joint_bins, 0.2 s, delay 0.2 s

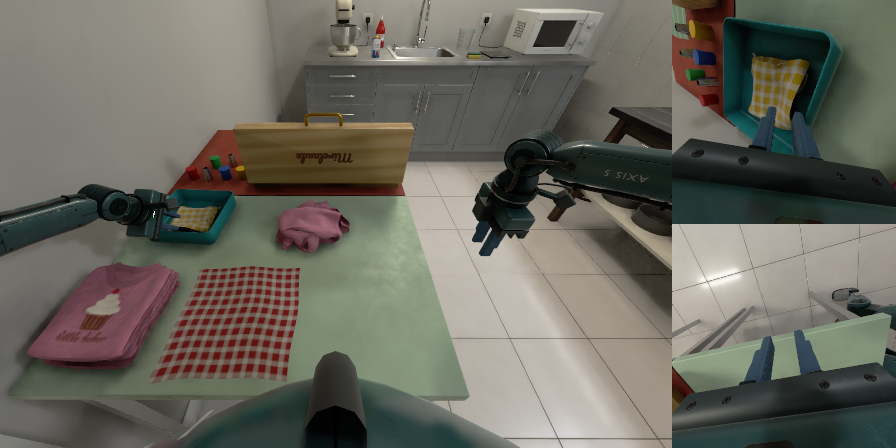R joints 98 55 -108 94 -86 78 -51, 485 -310 942, 0 0 -100, -100 1 0, 28. L joints 75 57 -96 68 81 -33 -78, 633 440 871, 61 -3 -79, -79 6 -61, 23. Torso joints 415. Base. Head 0 43. Camera 112 0 1348, 73 0 -68, 0 -100 0

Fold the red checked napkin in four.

128 128 128 128 128 128 128 66 138 131 128 140 124 105 137 71 128 128 128 128 128 128
